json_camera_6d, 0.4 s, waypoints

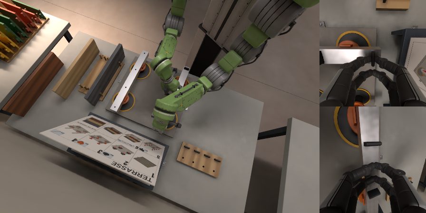R 87 -62 849, 33 46 83, 87 21 -46, 0, tips 19 0 144, 18 9 147, -18 7 146, -18 -2 144. L 0 96 780, -8 34 94, -39 85 -34, 2, tips 19 9 146, 18 -8 146, -18 -5 145, -18 4 145. Base. Camera 1691, 6 -33 -94
{"right": {"position": [0.087, -0.062, 0.849], "rotation": [0.381, -0.863, 0.332, 0.865, 0.206, -0.457], "gripper": 0.000, "thumb": [0.019, 0.000, 0.144], "index": [0.018, 0.009, 0.147], "middle": [-0.018, 0.007, 0.146], "ring": [-0.018, -0.002, 0.144]}, "left": {"position": [0.000, 0.096, 0.780], "rotation": [0.916, 0.395, -0.067, -0.393, 0.854, -0.340], "gripper": 0.002, "thumb": [0.019, 0.009, 0.146], "index": [0.018, -0.008, 0.146], "middle": [-0.018, -0.005, 0.145], "ring": [-0.018, 0.004, 0.145]}, "base": [0.000, 0.000, 0.000]}

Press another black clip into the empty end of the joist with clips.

{"right": {"position": [0.088, -0.062, 0.853], "rotation": [0.382, -0.864, 0.327, 0.865, 0.210, -0.455], "gripper": 0.000, "thumb": [0.019, 0.020, 0.131], "index": [0.018, -0.029, 0.122], "middle": [-0.018, -0.031, 0.121], "ring": [-0.018, 0.030, 0.122]}, "left": {"position": [-0.001, 0.099, 0.789], "rotation": [0.916, 0.396, -0.067, -0.394, 0.854, -0.340], "gripper": 0.000, "thumb": [0.019, -0.017, 0.130], "index": [0.018, 0.029, 0.121], "middle": [-0.018, 0.028, 0.122], "ring": [-0.018, -0.028, 0.122]}, "base": [0.000, 0.000, 0.000]}
